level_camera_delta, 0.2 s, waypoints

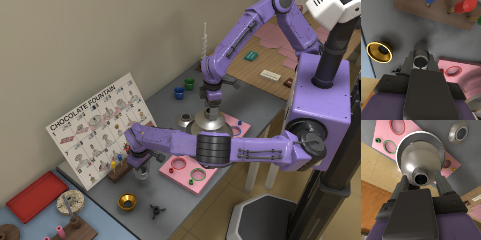R 114 881 937, 0 100 0, -16 0 99, 70. L -149 1045 766, 0 100 0, 58 0 81, 37. Base. Camera 1116, 0 71 71, 100 0 0

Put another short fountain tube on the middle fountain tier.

R501440502500500500500 L525454516500500500464 B500500500
